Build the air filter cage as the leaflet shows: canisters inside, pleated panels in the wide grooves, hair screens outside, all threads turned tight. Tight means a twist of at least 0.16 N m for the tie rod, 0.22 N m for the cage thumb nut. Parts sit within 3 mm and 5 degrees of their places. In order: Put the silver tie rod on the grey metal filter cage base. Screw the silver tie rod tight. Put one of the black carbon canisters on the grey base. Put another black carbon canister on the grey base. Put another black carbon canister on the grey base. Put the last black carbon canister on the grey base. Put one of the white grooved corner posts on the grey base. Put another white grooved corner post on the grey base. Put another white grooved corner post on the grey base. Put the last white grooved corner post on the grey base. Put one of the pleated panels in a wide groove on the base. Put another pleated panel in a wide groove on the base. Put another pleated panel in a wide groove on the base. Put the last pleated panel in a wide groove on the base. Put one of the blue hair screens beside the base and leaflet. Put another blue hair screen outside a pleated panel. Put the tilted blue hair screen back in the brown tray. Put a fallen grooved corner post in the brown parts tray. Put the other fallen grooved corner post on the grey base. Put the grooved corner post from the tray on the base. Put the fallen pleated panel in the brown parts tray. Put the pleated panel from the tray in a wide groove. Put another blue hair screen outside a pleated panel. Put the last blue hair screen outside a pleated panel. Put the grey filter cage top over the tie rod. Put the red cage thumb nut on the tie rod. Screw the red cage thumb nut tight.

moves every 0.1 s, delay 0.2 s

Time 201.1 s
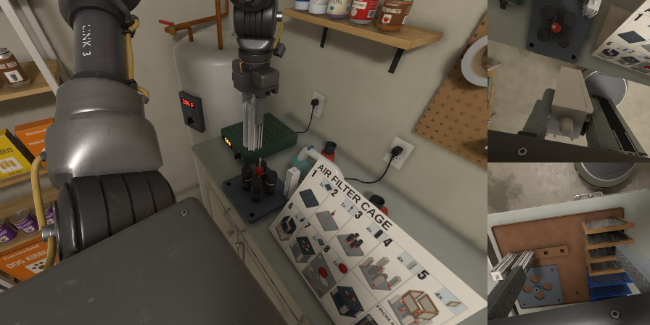C543 R617589193500600500441500581110e615513132 L507576370500600499557499418035e446504363 E554543

hold
hold
L502504510
L506509521500501500500
L510515535
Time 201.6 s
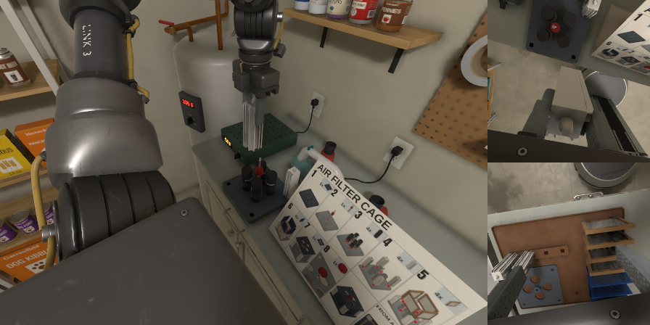C543 R617589193500600500441500581110e615513132 L507577371500600499557499418035e447504363 E554543

L512520545501501500500
L514523551501501500500
L514524553501502500500
L515524554
L514523553501502499500
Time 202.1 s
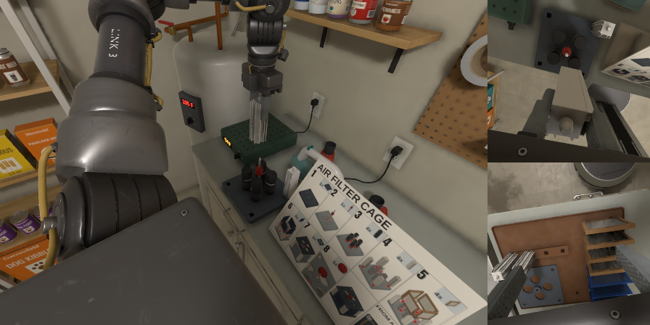C543 R617589193500600500441500581110e615513132 L513587393500600499555499416035e459509368 E554543

L514522550
L513520546502502500500
L510515536
L507510524
L503505512
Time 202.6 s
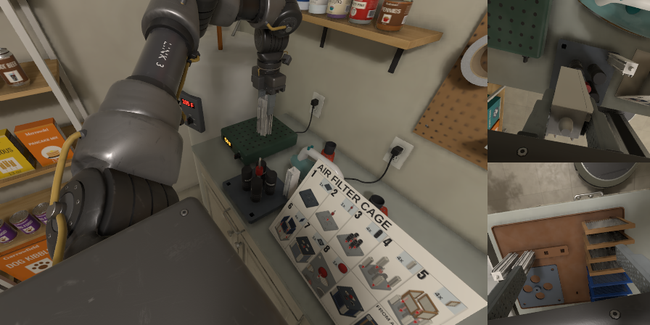C543 R617589193500600500441500581110e615513132 L520598417499600500552500415035e479517371 E554543

hold
hold
hold
hold
L501511501e499511504
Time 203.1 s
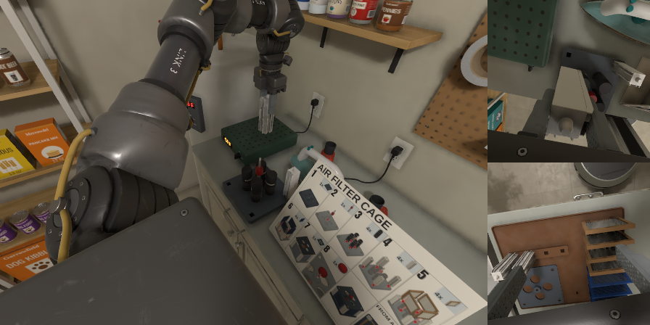C543 R617589193500600500441500581110e615513132 L521599420500600500552500415035e482519372 E554543

L502525501e498521508
L501543501499500500500e498530510
L502553502e499536510
L502561502e500543510
L502562502500500499500e502543508
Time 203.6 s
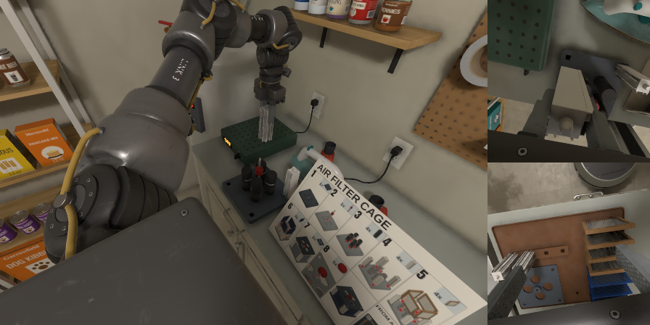C543 R617589193500600500441500581110e615513132 L521614421499600500552500415035e482530375 E554543

L501558501e501542506
L500551500e501537504
L500538499
L500525500
L500511500
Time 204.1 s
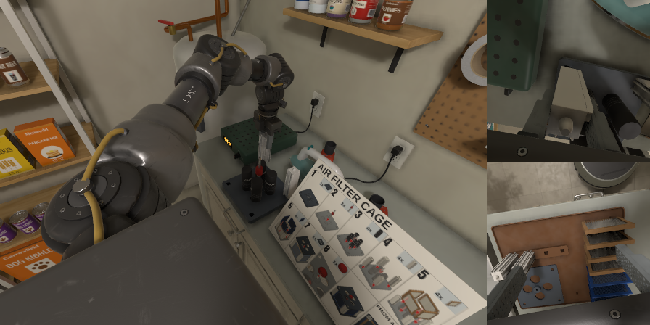C543 R617588193500600500441500581110e615513132 L521641421500600499552499415035e484549377 E554543

hold
L500500499
hold
hold
hold
hold
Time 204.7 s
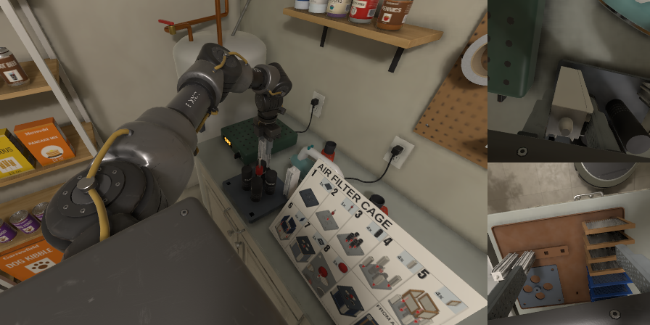C543 R617588193500600500441500581110e615513132 L522644421500600500552499415035e484551378 E554543

L500501500
L500503500
L500504500
L500505500e501507501
L500505500e500508499
L499505500
L500505500
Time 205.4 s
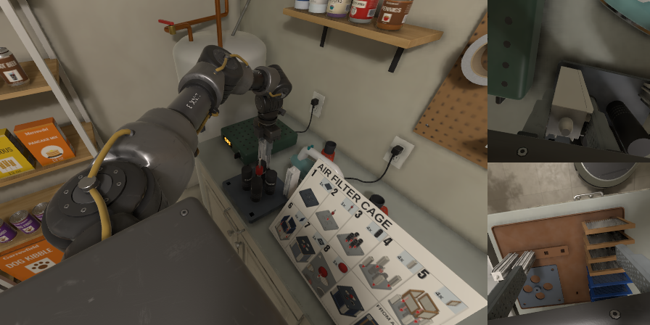C543 R617589193500600500441500581110e615513132 L522647421500600499552499415035e485554378 E554543

L500504500
L500504500
L500502500
hold
hold
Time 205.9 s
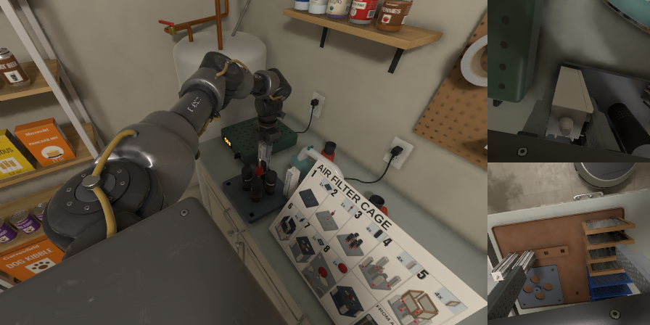C543 R617589193500600500441500581110e615513132 L522649422500600500552500415035e485555378 E554543

L500501501
hold
hold
hold
L500501500501500500515
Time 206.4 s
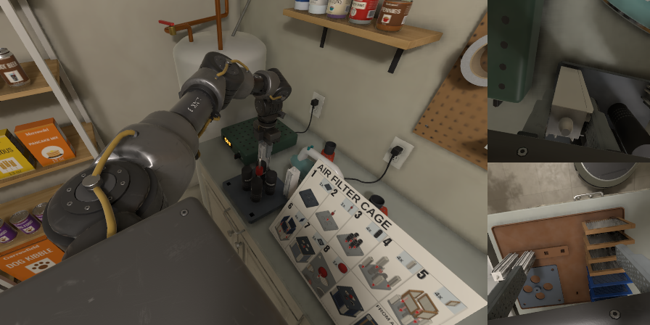C543 R617589193500600500441500581110e615513132 L522649422500600499552499415035e485555378 E554543

hold
L500501501500500500500
hold
L500499500
L500490499
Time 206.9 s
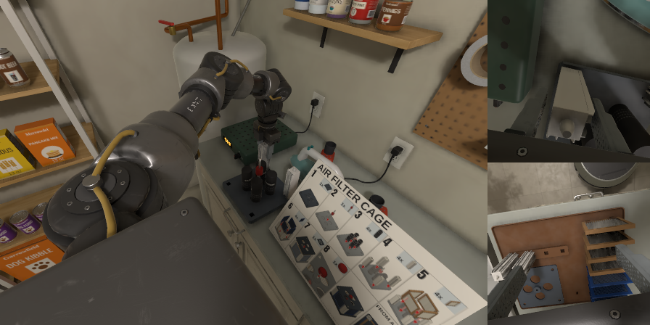C543 R617589193500600500441500581110e615513132 L522649422500600500552500415050e485555377 E554543

L499478499
L499461499
L500446499
L502438496
L504437490
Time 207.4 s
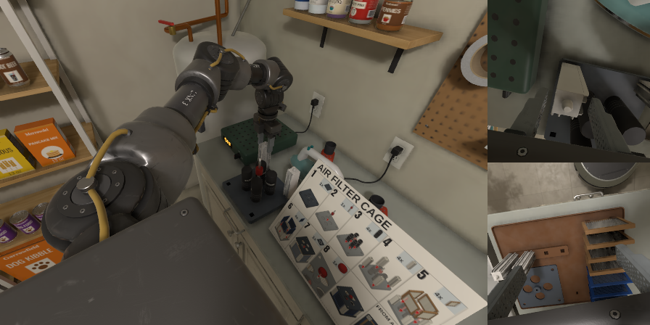C543 R617589193500600500441500581110e615513132 L522635421500600500552500415050e482547378 E554543

L509440480499501500500e493458494
L513445469e493456492
L518456458500501501500e493459490
L521469449500501501500e496469491
L524481443e500475492
